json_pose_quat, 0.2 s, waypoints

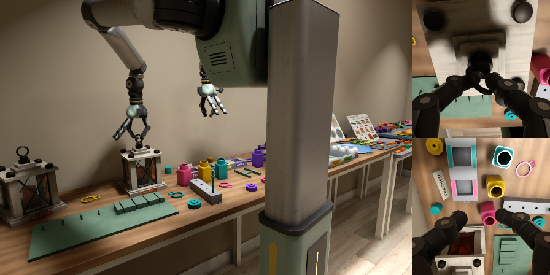R 478 -204 330, -1 0 -100, -100 7 1, 29, tips 0 -24 145, 23 102 129, 0 23 146, -23 101 131. L 594 120 243, 0 0 -100, -26 -97 0, 4, tips 0 13 144, 23 -100 131, 0 -9 145, -23 -97 134. Base. Camera -397 569 426, 74 -64 -18, -66 -75 -2
{"right": {"position": [0.478, -0.204, 0.330], "rotation": [0.002, 0.683, -0.730, -0.003], "gripper": 0.029, "thumb": [0.000, -0.024, 0.145], "index": [0.023, 0.102, 0.129], "middle": [0.000, 0.023, 0.146], "ring": [-0.023, 0.101, 0.131]}, "left": {"position": [0.594, 0.120, 0.243], "rotation": [0.001, -0.991, 0.130, 0.000], "gripper": 0.004, "thumb": [0.000, 0.013, 0.144], "index": [0.023, -0.100, 0.131], "middle": [0.000, -0.009, 0.145], "ring": [-0.023, -0.097, 0.134]}, "base": [0.000, 0.000, 0.000]}

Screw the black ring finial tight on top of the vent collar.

{"right": {"position": [0.478, -0.203, 0.330], "gripper": 0.030, "thumb": [0.000, -0.025, 0.145], "index": [0.023, 0.102, 0.130], "middle": [0.000, 0.022, 0.146], "ring": [-0.023, 0.104, 0.128]}, "left": {"position": [0.593, 0.121, 0.242], "rotation": [0.001, -0.991, 0.136, 0.001], "gripper": 0.012, "thumb": [0.000, 0.016, 0.144], "index": [0.023, -0.101, 0.131], "middle": [0.000, -0.015, 0.146], "ring": [-0.023, -0.099, 0.132]}}
